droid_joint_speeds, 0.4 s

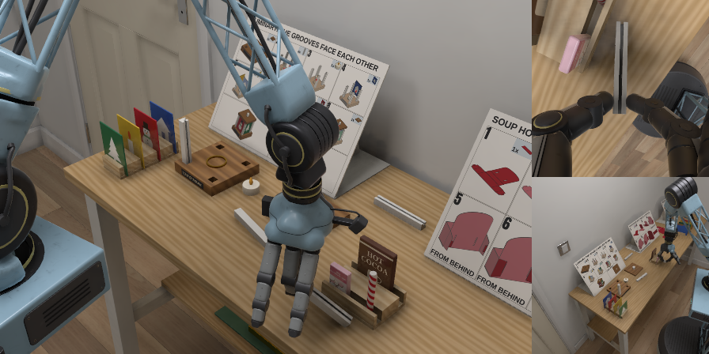R joints -1 35 -49 133 52 33 78, 415 -306 84, 1 0 -100, -98 -22 -1, 13, tips 0 -20 175, 30 113 166, 0 17 178, -30 115 165. Torso joints 515. Camera -317 -746 875, 68 47 -57, 57 -82 -1

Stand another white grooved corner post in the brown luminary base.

[-0.46, -0.28, -0.45, 0.01, -0.46, 0.22, 0.43, 1.00, 0.000, 0.000, 0.000, 0.000, 0.000, 0.000, 0.000, 0.000, 0.000, 0.000, 0.000, 0.000, 0.000]
